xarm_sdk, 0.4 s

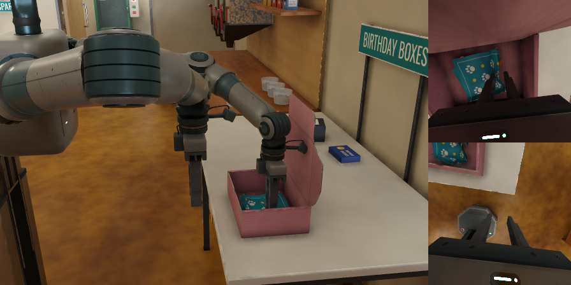R 454 -259 997, 0 0 -100, 0 -100 0, 44. L 685 -79 842, 0 0 -100, 0 -100 0, 24. Base. Camera 409 -1147 1474, 10 93 -36, 99 -11 -1
right.set_servo_cartesian([453.7, -258.9, 997.1, 180.0, 0.1, 0.1])
right.set_gripper_position(293)
left.set_servo_cartesian([684.7, -79.4, 842.0, -180.0, 0.2, 0.0])
left.set_gripper_position(161)
base.move(0.0, 0.0, 0.0)

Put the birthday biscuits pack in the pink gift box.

right.set_servo_cartesian([453.0, -259.0, 997.8, 179.9, 0.1, 0.1])
left.set_servo_cartesian([684.7, -76.7, 911.1, -180.0, -0.2, 0.0])
left.set_gripper_position(234)
base.move(0.0, 0.1, 0.0)
